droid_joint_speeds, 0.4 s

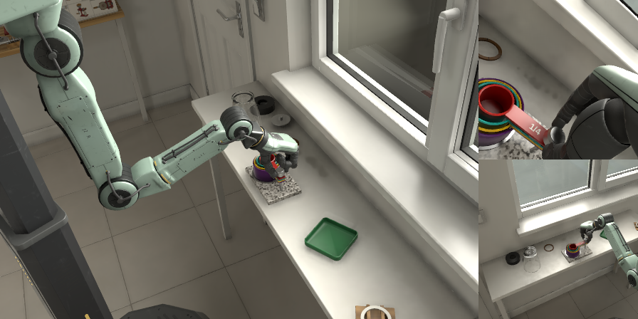R joints 25 -2 114 6 -76 -9, 526 -160 98, 0 0 -100, 97 -26 0, 10, tips 19 36 149, 21 77 150, 8 53 81, -13 50 72. Torso joints 729. Base. Camera -228 -990 1064, 46 62 -63, 74 -66 -11

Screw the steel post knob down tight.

[0.00, 0.00, 0.00, 0.00, 0.00, 0.00, 0.86, -0.003, -0.029, 0.005, 0.004, 0.023, 0.002, 0.000, 0.000, 0.010, 0.000, -0.003, 0.011, 0.000, 0.000, 0.000, 0.000]
